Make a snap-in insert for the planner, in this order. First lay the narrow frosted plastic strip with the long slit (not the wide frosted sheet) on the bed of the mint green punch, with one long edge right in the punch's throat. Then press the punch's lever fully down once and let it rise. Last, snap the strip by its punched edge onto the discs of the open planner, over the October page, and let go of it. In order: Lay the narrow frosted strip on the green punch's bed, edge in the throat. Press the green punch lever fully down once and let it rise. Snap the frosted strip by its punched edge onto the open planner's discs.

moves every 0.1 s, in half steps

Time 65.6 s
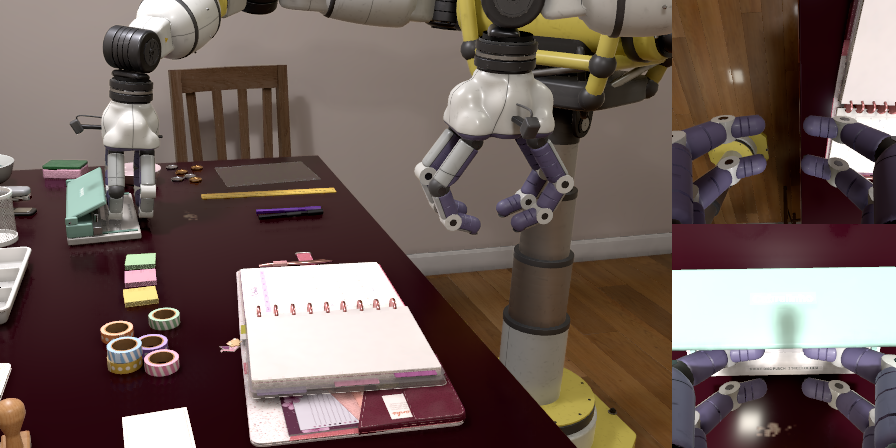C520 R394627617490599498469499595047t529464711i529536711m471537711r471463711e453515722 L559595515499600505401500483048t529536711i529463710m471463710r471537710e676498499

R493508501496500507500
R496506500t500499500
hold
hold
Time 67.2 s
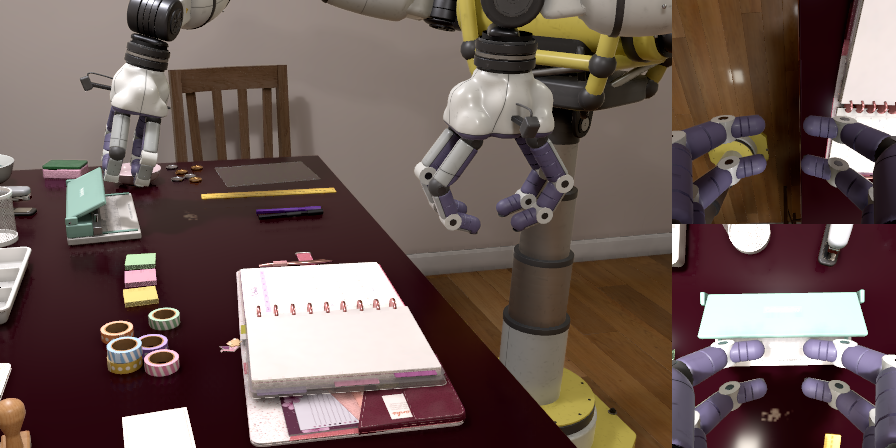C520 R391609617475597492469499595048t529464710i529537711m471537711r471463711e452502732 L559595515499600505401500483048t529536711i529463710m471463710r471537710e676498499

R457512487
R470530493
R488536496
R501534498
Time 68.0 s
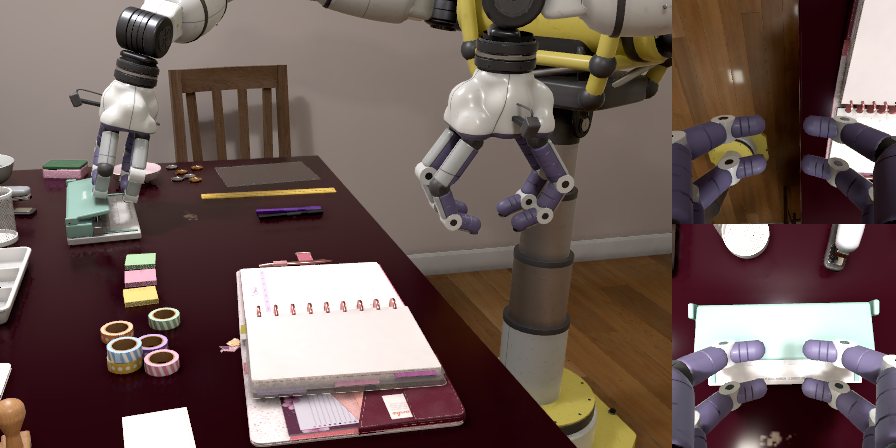C520 R387617615474596492469500595046t529464709i529536708m471537711r471463711e452507727 L559595515499600505401500483048t529536711i529463710m471463710r471537710e676498499

R503542504
R503548504t500498503i500502504
R503554504i500502505
R503560504t500497504i500502506
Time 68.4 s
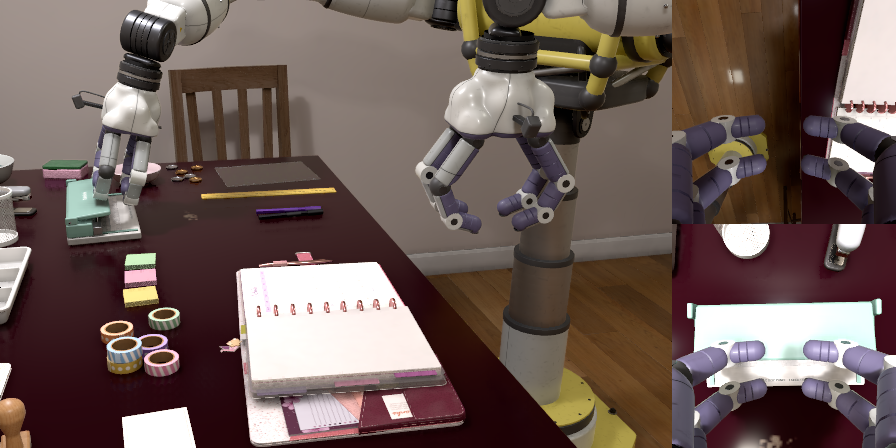C520 R387618615473596491469500595046t529465708i529537707m471537711r471463711e452508728 L559595515499600505401500483048t529536711i529463710m471463710r471537710e676498499

R503560504t500497505i500502507
Rt500496506i500502508
hold
Ri500503508
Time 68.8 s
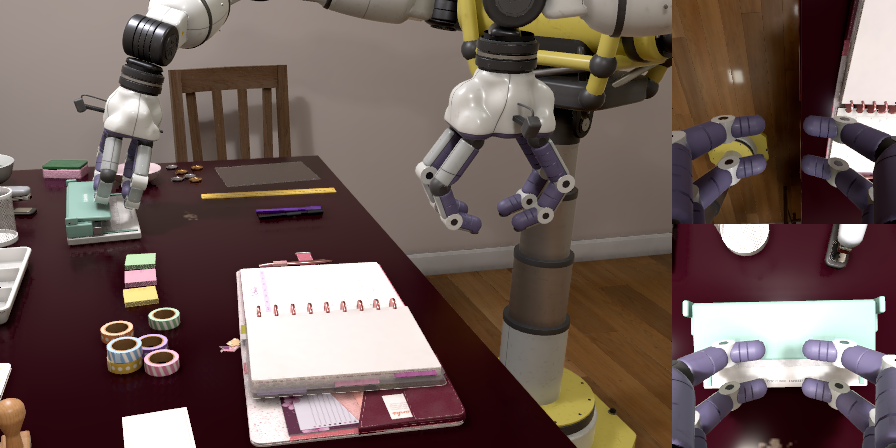C520 R387620615472596491469500595046t529465709i529536708m471537711r471463711e452508728 L559595515499600505401500483048t529536711i529463710m471463710r471537710e676498499

R499542502t500495506i500504508
R499526502
R497508501i500505508
R496488500
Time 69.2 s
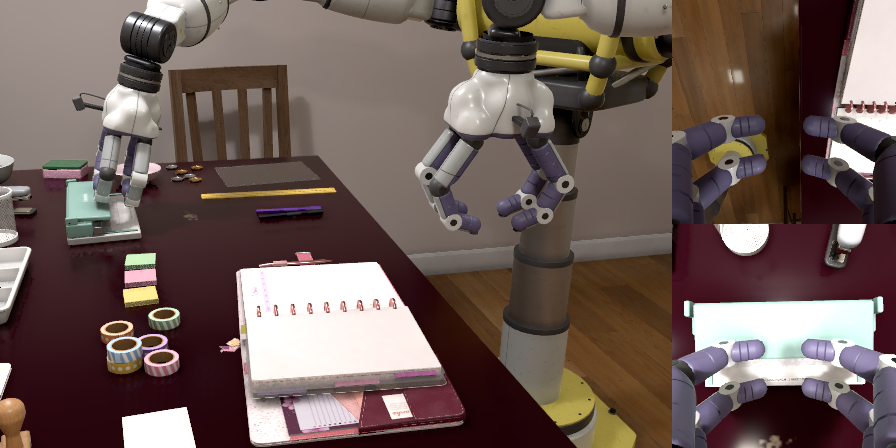C520 R387618615473596491469500595046t529463712i529535712m471537711r471463711e452508728 L559595515499600505401500483048t529536711i529463710m471463710r471537710e676498499

R496470500t500495504
R499464502t500496502i500507504
R509468505
R532486512502500492500t500499499i500505501
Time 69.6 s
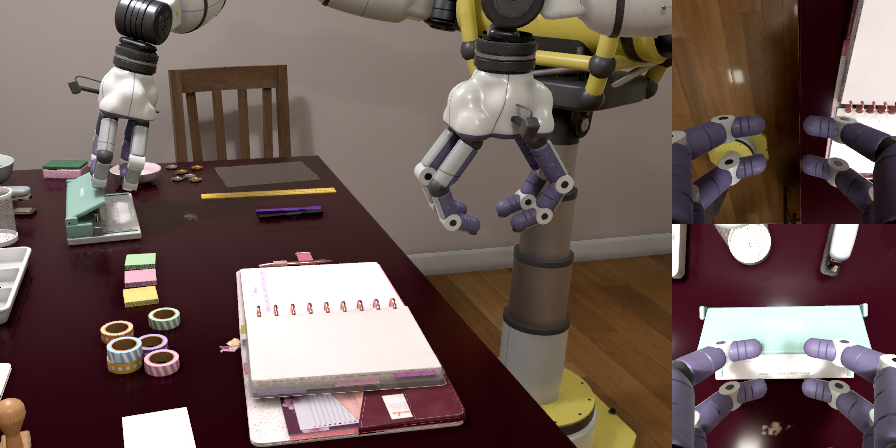C520 R388610615475597492469500595055t529459715i529540715m471537711r471463711e452505729 L559595515499600505401500483048t529536711i529463710m471463710r471537710e676498499

R552512516503500490500t500502498i500503500e499488515
R538550513505500487500t500503497i500498497e497516496
R512574504506500485500t500503497i500496496e499542472
R494578499506500485500t500502498e500556462
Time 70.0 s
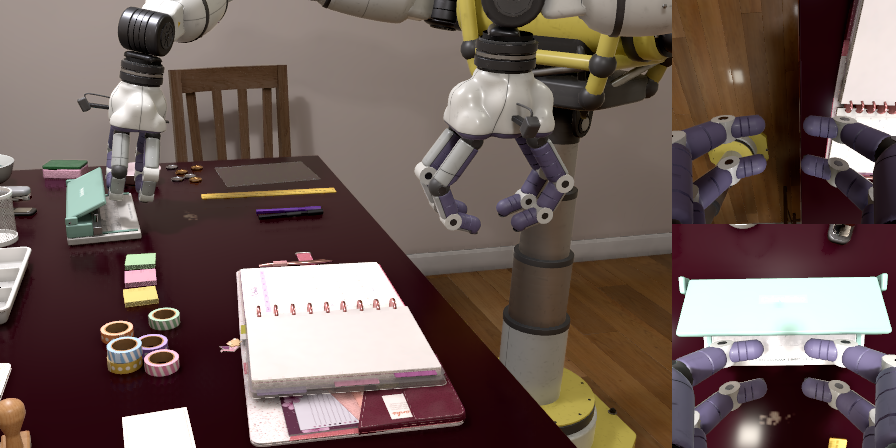C520 R394620618484599495469500595050t529462711i529538712m471537711r471463711e452507729 L559595515499600505401500483048t529536711i529463710m471463710r471537710e676497499

R490562497503500490500i500498498
R495534497500500496500
R497518501
R500510500
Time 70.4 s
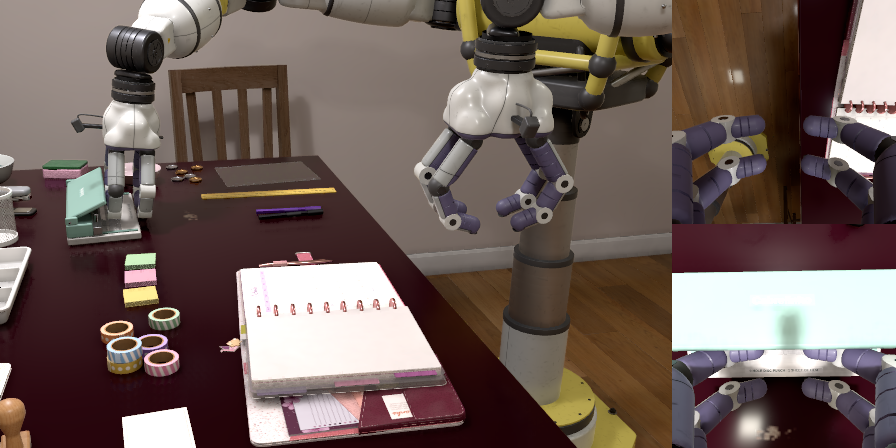C520 R393627617488599496469500595048t529463711i529536710m471537711r471463711e452514724 L559595515499600505401500483048t529536711i529463710m471463710r471537710e676498499

R500504500
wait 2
R500504500
R502504501i500501501
R512504504501500498500
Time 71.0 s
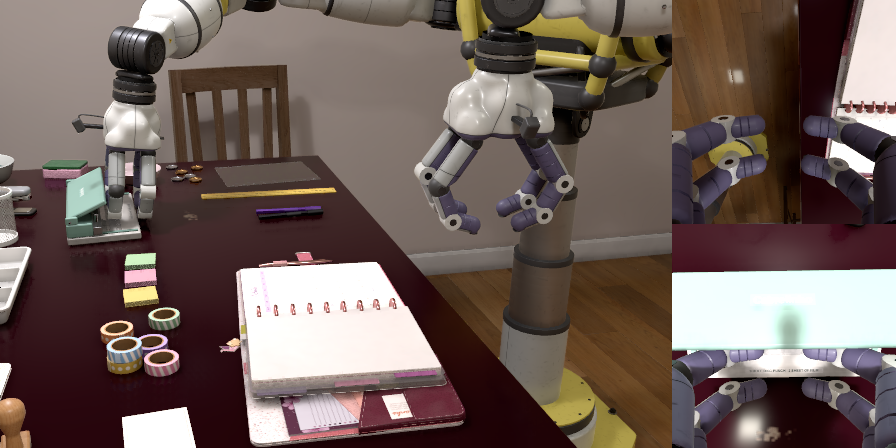C520 R393627617487599496469500595048t529463711i529536710m471537711r471463711e452514724 L559595515499600505401500483048t529536711i529463710m471463710r471537710e676498499

R521504507502502496500
R528504510503502495500
R530502511501500494500
R528502510501500494500
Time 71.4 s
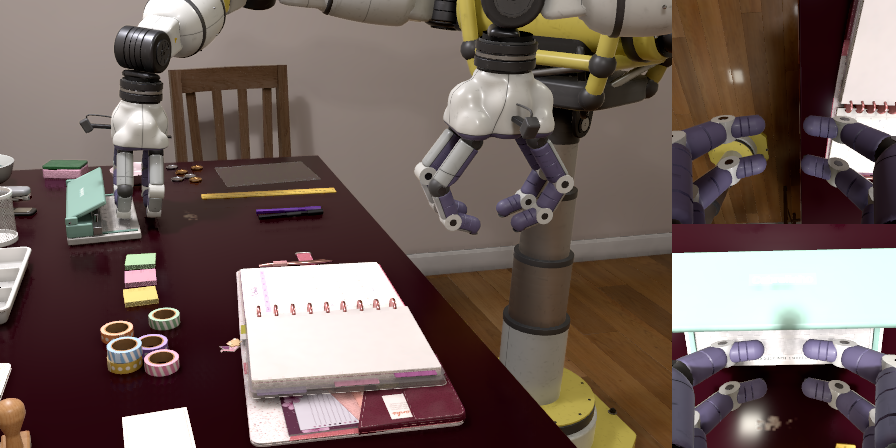C520 R398627619489599497469500595048t529463711i529536710m471537711r471463711e452513727 L559595515499600505401500483048t529536711i529463710m471463710r471537710e676498499

R526502511501500494500
R517496507i500502502
R504490502
R485488494500500500500
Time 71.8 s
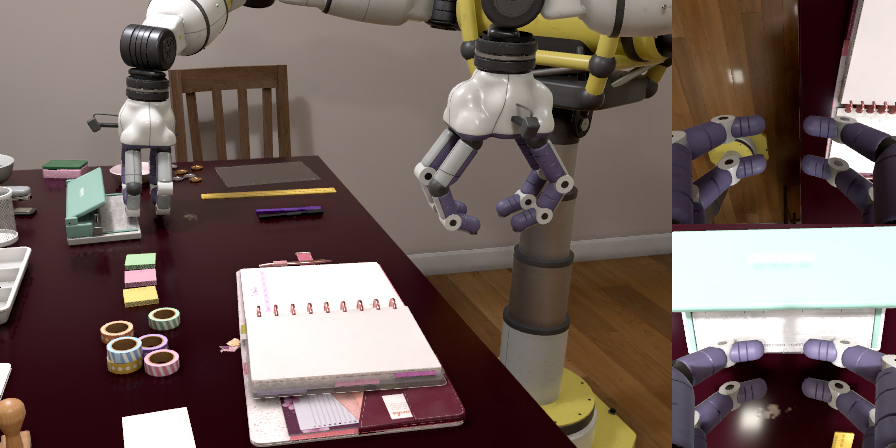C520 R402626620491600497469500595049t529463711i529538712m471537711r471463711e451512729 L559595515499600505401500483048t529536711i529463710m471463710r471537710e676498499

R469490490500500504500i500499499
R464500488499500506500
R464510488497500505500
R477516492498500504500
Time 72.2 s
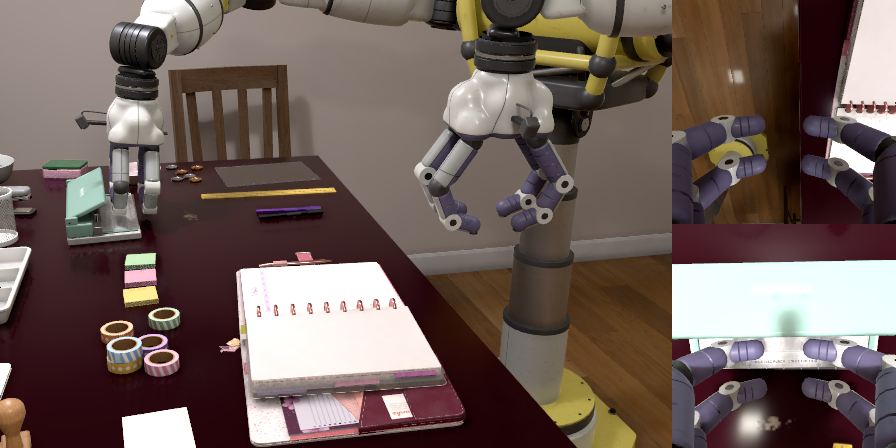C520 R395626618489599496469500595048t529463711i529537711m471537711r471463711e452514725 L559595515499600505401500483048t529536711i529463710m471463710r471537710e676498499

R492516498
R508508502
R518504505501500498500
R528502510503500495500
